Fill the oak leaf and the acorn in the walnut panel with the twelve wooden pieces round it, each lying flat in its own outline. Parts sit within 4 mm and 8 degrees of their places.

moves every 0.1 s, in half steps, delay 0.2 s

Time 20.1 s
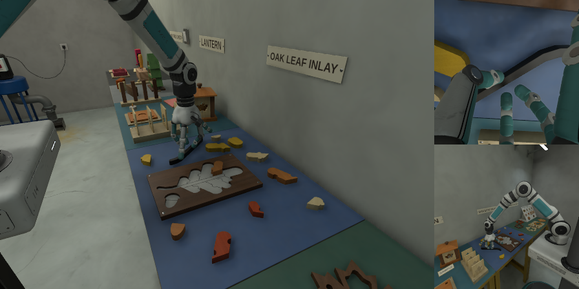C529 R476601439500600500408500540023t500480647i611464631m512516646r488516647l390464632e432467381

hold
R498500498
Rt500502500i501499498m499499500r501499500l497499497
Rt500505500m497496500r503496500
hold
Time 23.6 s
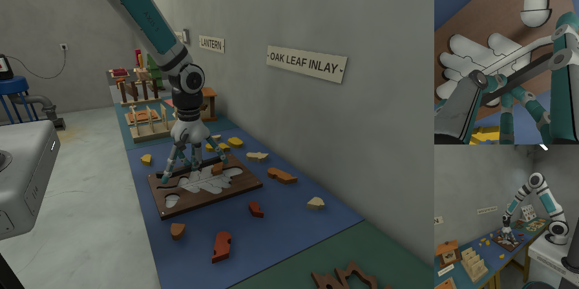C529 R484594392500600500453500588009t500487646i595469643m507511646r493510646l406469644e431453356

R500506492
R500502498498500500500
hold
hold
hold
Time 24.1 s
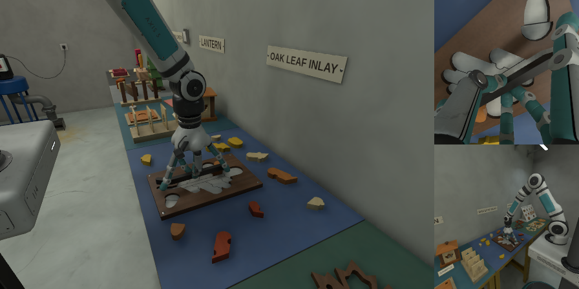C529 R485597389500600500456500590009t500487646i595469643m507511646r493510646l406469644e433453355

R498502498496498500500
R498506498494496502500
R500510498
R500512498
R498510498500500500500
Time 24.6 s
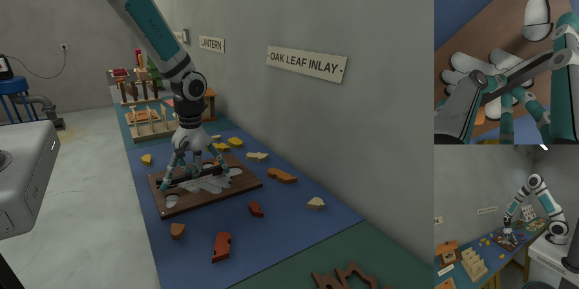C529 R485598389499600497455502589009t500487646i595469643m507511646r493510646l406469644e434454357

R498508500
R498506500
R498506498
R500506498m497488494
R500508498
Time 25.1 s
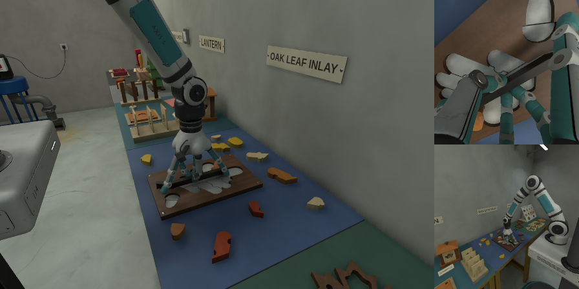C529 R484601389499600497455502589009t500487646i595469643m507511646r493510646l406469644e436456358

hold
R500502496t500511493i504499498m498491495r503491495
Rt500504498i501500499m499497499r501497499
Rt500499500i499500500m501500500r500501500
R498498498i499500501m501501500r500501500
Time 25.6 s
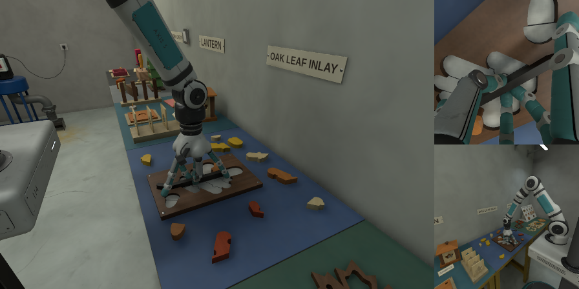C529 R485603389499600497455502589010t500487646i595469643m507511646r493510646l406469644e437457359

Rr499501500
Rt500500499m501501499
Rt500497500i502500499m502502500r498503500l497499498
Rt500493500i508498495m505506500r496505500l492497494
Rt500491500i509497494m506507501r495506500l490497493
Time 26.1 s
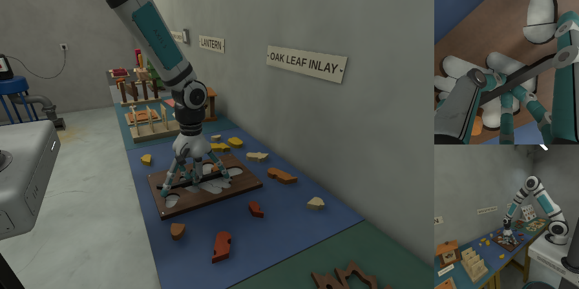C529 R484603389499600497455502589014t500485646i596468643m508513646r492512647l406469644e437457359

R500498498t500494500i512496491m504505501r496505500l488496492
Rl489496491
Ri505499496l491497493
Ri504499497l494498495
Ri504499497
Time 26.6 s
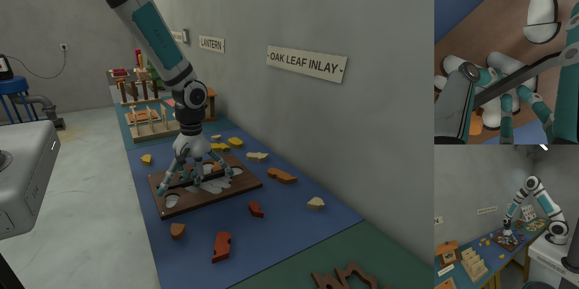C529 R484603389499600497455502589030t500476647i607465634m513519647r487518647l392465633e437457359

Ri504499496l499500499
Ri503499497
Ri503499497
Rl498499498
R500490498l497499497
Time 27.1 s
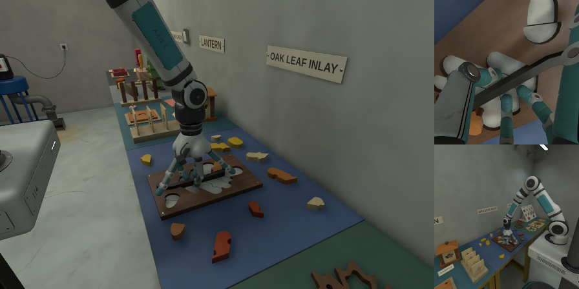C529 R484603389499600497455502589031t500476647i610465632m513519647r486519647l389464631e437457359

R500482498i503499497
R498472498
R500466498
R508472504500502500500
R519482513500504500500t500499500m501501500r499502500
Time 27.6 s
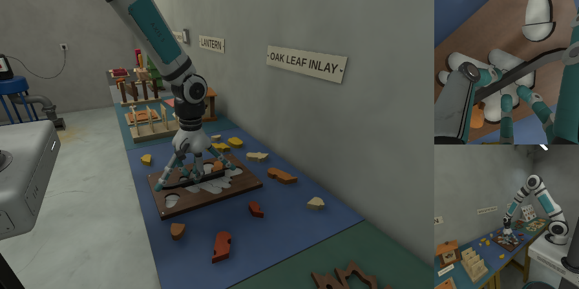C529 R484599390499600497455502589031t500476647i611464631m513519647r486519647l388464630e435455358

R535490526500510500500t500495500m503504500r497504500
R552494537502516500500m504505500r496505500
R571496552502520498500t500496500
R583496564502524498500
R590496569502526498500
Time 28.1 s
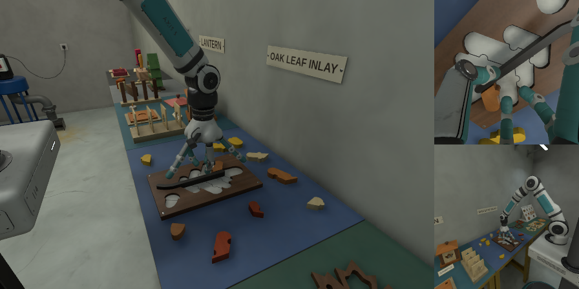C529 R494595397499600497464502593039t500472647i611464631m516522647r484522646l389464630e437457359

R592496569504526498500
R592498569504526498500
R588498566504526498500
R575502556502522498500
R560506545502516498500
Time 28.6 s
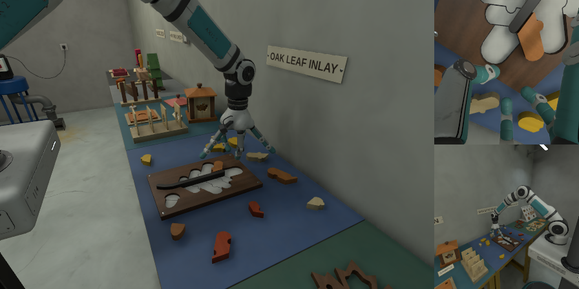C529 R519595417499600499487501599043t500471647i611464631m517524647r483524647l389464630e450472369

R542510530502512498500
R525510517502508498500
R510506507
R502500500502500498500
hold
